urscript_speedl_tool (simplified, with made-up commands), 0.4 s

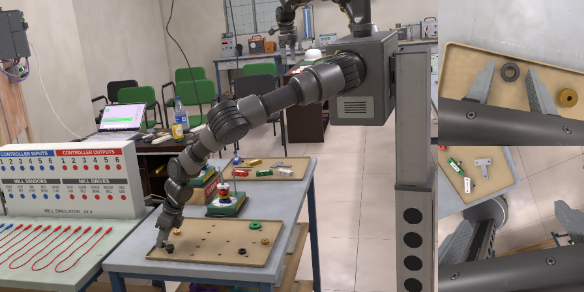R 298 258 2226, 0 100 0, 46 0 89, 110. L -278 719 1448, -41 90 14, 31 0 95, 41. Base. Camera 746, -3 27 96, 99 12 0

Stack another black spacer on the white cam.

right: speedl(in_tool([0.000, 0.000, 0.000, 0.00, 0.00, 0.00]), a=5)
right: rq_move(0)
left: speedl(in_tool([-0.006, 0.000, 0.011, 0.00, 0.00, 0.00]), a=5)
left: rq_move(159)
set_base([0.000, 0.000, 0.000])
